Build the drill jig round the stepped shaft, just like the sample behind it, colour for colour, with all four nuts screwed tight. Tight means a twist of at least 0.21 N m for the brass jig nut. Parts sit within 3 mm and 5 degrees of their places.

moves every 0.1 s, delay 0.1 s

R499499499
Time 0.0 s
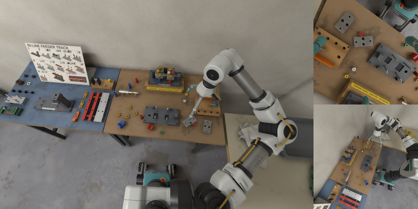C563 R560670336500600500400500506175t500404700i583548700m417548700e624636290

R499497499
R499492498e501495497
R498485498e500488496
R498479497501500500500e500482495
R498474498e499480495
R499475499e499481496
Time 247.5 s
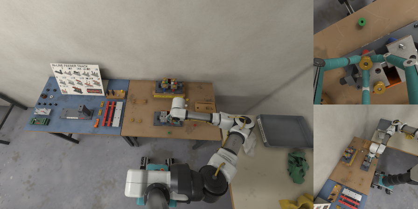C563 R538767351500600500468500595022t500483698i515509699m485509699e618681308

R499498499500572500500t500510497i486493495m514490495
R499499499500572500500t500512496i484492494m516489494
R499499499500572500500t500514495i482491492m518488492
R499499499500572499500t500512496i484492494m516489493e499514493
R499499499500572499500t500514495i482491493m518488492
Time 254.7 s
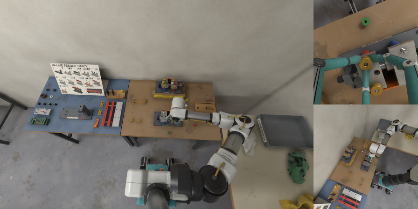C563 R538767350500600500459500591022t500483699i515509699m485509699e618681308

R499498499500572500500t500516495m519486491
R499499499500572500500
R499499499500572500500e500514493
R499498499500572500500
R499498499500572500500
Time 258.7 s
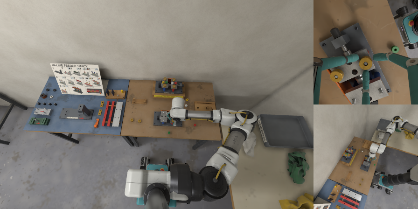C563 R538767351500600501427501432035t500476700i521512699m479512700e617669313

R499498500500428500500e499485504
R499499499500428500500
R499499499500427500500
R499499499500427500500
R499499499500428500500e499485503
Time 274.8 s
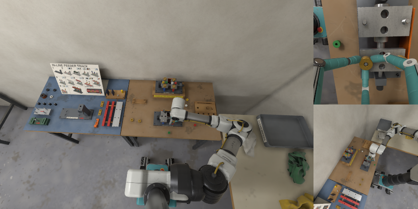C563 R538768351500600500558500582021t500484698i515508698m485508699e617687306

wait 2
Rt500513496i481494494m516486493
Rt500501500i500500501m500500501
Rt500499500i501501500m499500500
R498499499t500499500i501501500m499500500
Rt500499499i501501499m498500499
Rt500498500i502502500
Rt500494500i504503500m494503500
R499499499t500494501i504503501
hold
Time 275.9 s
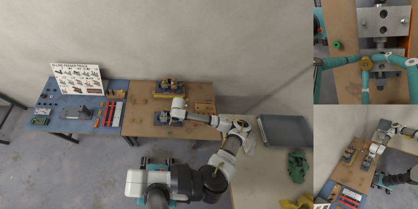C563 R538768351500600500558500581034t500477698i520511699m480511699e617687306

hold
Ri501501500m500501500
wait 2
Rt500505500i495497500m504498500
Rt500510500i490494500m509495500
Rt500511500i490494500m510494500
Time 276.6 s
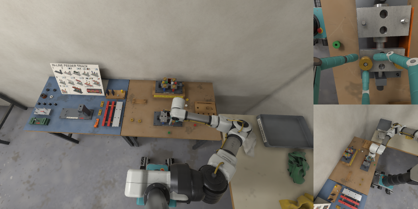C563 R538768351500600500558500581028t500480699i517510699m482511699e617687306

Rt500502499i497498499m503498499
Rt500511496i485491494m515491494
Rt500522491i472484486m528484487
Rt500527489i466480482m533481483
Ri466481483
R499498499500502499500t500525490
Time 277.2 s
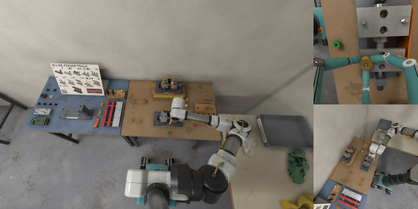C563 R538768351500600500558500581021t500484698i515508699m485509698e617687306

R499498499500504499500
R499498499500506500500m532480484
R499498499500507500500
R499498499500507500500
R499498499500507500500
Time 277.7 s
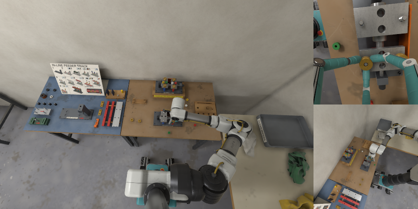C563 R538768350500600500564500577021t500484698i515507699m486510698e617688306

R499498499500507500500
R499498499500507500500i464484483m530478484
R499498499500507500500
R499498500500507500500i463485483m528477484
R499498500501507500500
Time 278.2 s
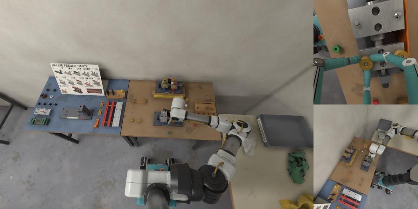C563 R538768350500600500572500570021t500484698i516506699m487511698e617688305

R499498500501508500500i463487483m527475484
R498498500500507500500
R499498500500507500500i462488483
R499498499500507500500i462489483m527473484
R500498498500507499500
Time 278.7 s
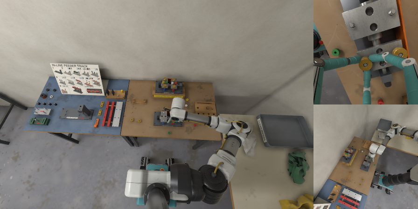C563 R538768351500600500578500562021t500483698i515505698m486512698e617689305

R500498498500507499500
R499499498500507500500i463491484m527471484
R500498498500507500500
R500498498500507500500i463493484m526469483
R500498498500506500500e502496500
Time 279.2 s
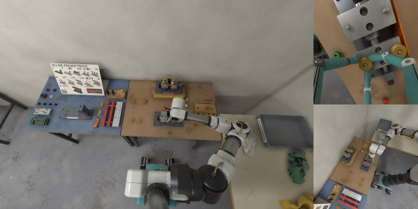C563 R538768351500600500584500555021t500484698i515504698m487512698e617690304

R500498498500507500500i462495484m525467483
R500498498500507500500
R500499498500507500500t501525491i461496484m525466483
R500499498500506499500
R500498497500506499500t501525491i461497484m524464483
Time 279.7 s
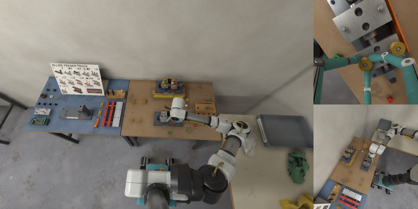C563 R538768351500600500588500547020t500483698i514504698m486512698e617689305

R500498497500507500500
R500499497500507500500t501525491i461499484m524463482
R500499497500507500500
R500499497500507500500t501525491i461500484m523462482
hold
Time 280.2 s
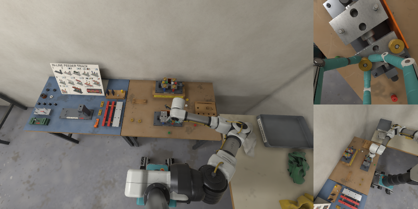C563 R538768351500600501592500539021t500484698i514504698m486512699e617690304

Rt501525490i461501484m523461481
R500498497499502499500
Rt501525490i461501484m523461481
R498498500t501529489i495477494m525474485
Rt500525491i505482501m527505493
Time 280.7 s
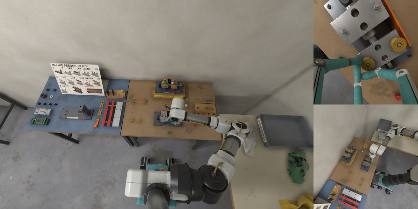C563 R538768350500600500593500537022t500489696i478504684m492484690e617691305

Ri505487502m526506494
R505498502501501500500t500491500i519501508m491519507
R505499502t500489501i519500508m491519507
Rt500487502i520500508m491519506
Rt500489502i521498507m493519504
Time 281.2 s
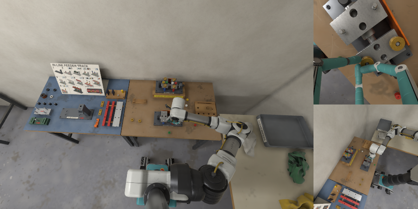C563 R539767351500600500593500536020t500479697i489498689m482500699e618690305

Rt500495501i521498507m495514501
Rt500500501i521498507
R497502500t500502500i519501507
Ri516507507m499501500
Ri513512507
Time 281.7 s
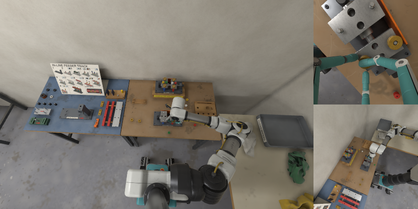C563 R538767351500600500593500536026t500476698i499492689m477513699e616690305

Ri510517507
Ri509519507
Ri509519506
Ri509519506
Ri512514506
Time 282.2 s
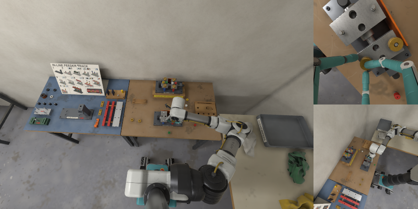C563 R538767351500600501593500536024t500476698i500505690m477513699e617690305

Ri514511506
R502502499i516507506
R502498499i518504506
R501495500i519502506
R500492500i519502505
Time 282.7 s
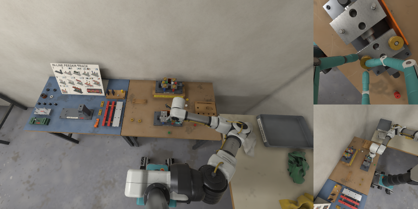C563 R538766351500600500593500536029t500476698i510504693m477513699e617690305

R499492499i518504504
Rt500499501i510507504
Ri502507503
Rt500498501i497505502
hold
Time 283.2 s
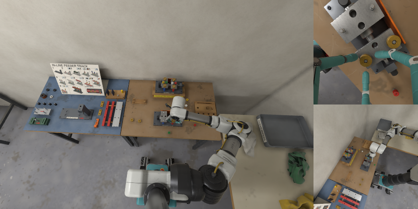C563 R538764351500600500593500536041t500474699i526513699m477513699e617689305

Ri498500500
R499499499500498500500t500502500i496498500m502499500
R499499499500495500500t500505498i493496498m507496498
R499500499500485500500t500502500i499500500m501499500
R499502499500470499500t500504499i496498499m504497499
R498503499500456499500t500509498i488493497m511493497
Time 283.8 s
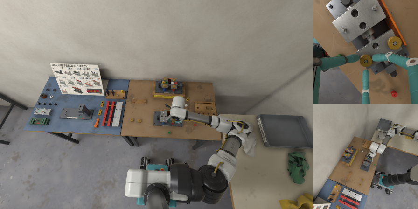C563 R538764351500600500589500546033t500477699i520512699m481511699e617688305

R498504500500446500500t500499501i501500501m499501501e502488504
R498504500500441500500i505503502e503487504
R499505499500438500500i509505503m492506503e503487504
R499505499499438500500i503502500e503489503
R499504499499438500500m499500500e503489503
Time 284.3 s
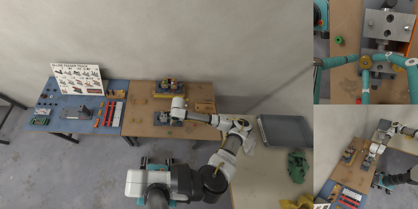C563 R538767351501600500527500596035t500477700i521512700m479512700e617684307

R499503499500449500500e502491502
R499501499500469500500
R499500499500487500500
hold
R499499499
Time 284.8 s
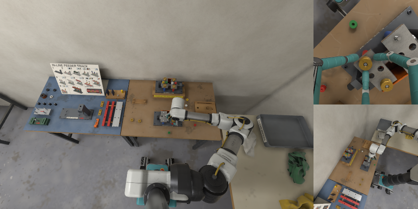C563 R538768351500600500473500596035t500477700i521512699m479512700e617681308

hold
Rt500506500i496498501m505498500
Rt500511500i491495501m510495500
Rt500506500i491495500m505498500
Rt500500499i495497500m500500499
Rt500508497i493495497m509494497
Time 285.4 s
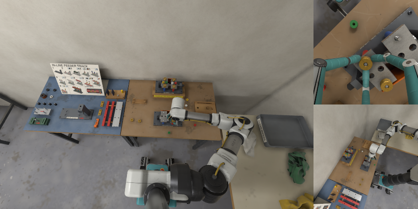C563 R538768351500600500473500596025t500481700i515509700m483510700e617681308

Rt500519493i480489491m522487491
Rt500524492i475486489m528484489
Ri475486489
R499498500500501500500m526483489
R499498500500503500500i474485488m526483488
R499498500500505500500t500523492i473485488m527482488
R499499499500507500500i472485487m527482487
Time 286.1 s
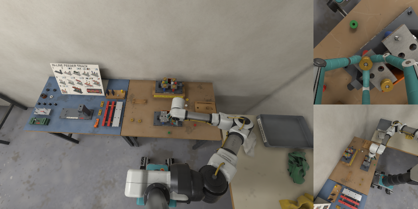C563 R538768351500600500475500597021t500483699i515508699m485510699e617682308

R499499499500507500500t500525491i470484486m529480486
R498498499500507500500t500528489i466483483m532478483
R498498499500507500500t500530488i463482482m534476482
R498498499501506500500i463482481
R498498499501506500500i462483481m533475482
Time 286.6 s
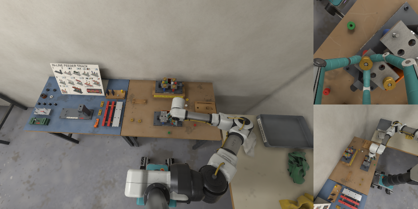C563 R538768350500600500484500599021t500484699i516507699m487511699e617682308

R498498499500506500500m532474482
R498498500500507500500
R498498500500507500500
R498498500500507499500i461485481m531472482
R499498499500506499500
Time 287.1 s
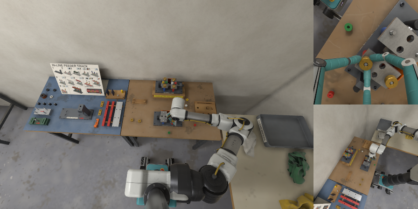C563 R537768350500600500493500600021t500484699i515506699m487511699e617683308

R499498499500506500500i462487482m531470481
R499498499500506500500
Ri461489482m530469481
R499498499500503500500
Ri461490482m530467481
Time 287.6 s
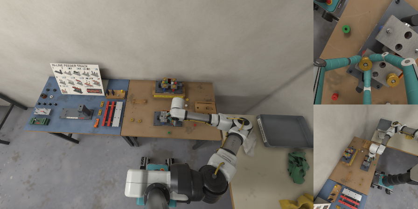C563 R537768350500600500501500600020t500484699i515505699m487512699e617684308

R500498499
Ri461491482m529466481
hold
R500498499501502500500i460492483m529465481
R500498499501504500500
R500498499500505500500i460493483m528464481
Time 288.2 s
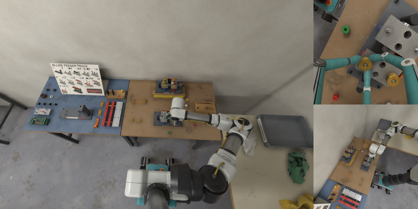C563 R538768350500600500503500600020t500484699i514505699m486512699e618684307

R500499499500506500500
R500499499500507500500i460495483
R500498499500507500500m528462480
R500498499500506499500
Ri461497484m527461480
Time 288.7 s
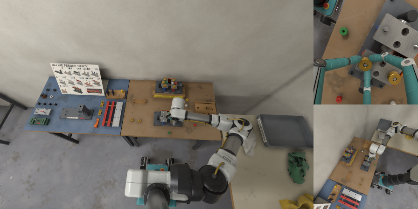C563 R538768350500600500510500599020t500484699i514505699m486512699e617684307

hold
R501499499500501500500
Ri460499484m526459480
hold
hold
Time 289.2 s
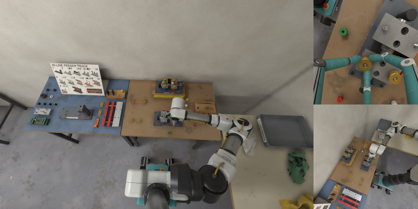C563 R538768351500600500511500599020t500484699i514505699m486512700e618684307

Rt500515495i482495493m517481491
Rt500501500i500499500m501500500
Rt500499500i501501500m499500500
Rt500499500i500502500m498500500
R499499499t500499500i500502500m497500500
R499499499t500498500i500502500m497501500
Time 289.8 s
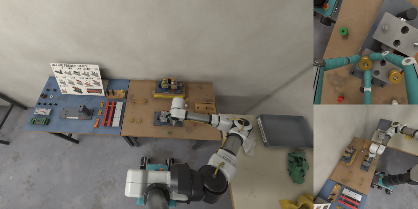C563 R538768351500600500512500599026t500481699i518505699m485513700e618684307

Rt500492500i506507500m494502500
Ri506508500m494500500
Rt500496500i504506500
Ri501502500
Ri499500500
